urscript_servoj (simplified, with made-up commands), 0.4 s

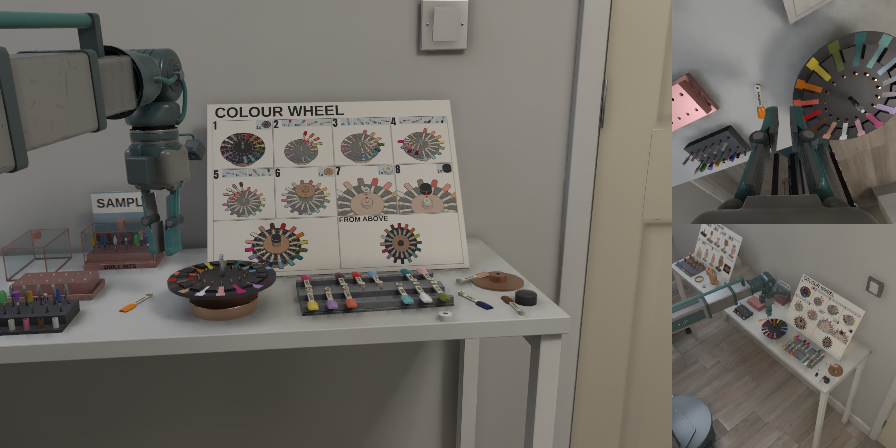R joints 14 94 122 70 0 -94 9, 680 -159 88, 0 -1 -100, -40 -92 1, 13. Torso joints 585. Base. Camera -156 -327 323, 96 -9 -25, -9 -100 -1
servoj([0.2445, 1.6334, 0.122, 0.070, -0.0065, -1.6349, 0.1651])
rq_move(221)
set_torso([0.585])
set_base([0.000, 0.000, 0.0000])

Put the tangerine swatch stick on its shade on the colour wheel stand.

servoj([0.1829, 1.5578, 0.118, 0.067, -0.0005, -1.5533, 0.2476])
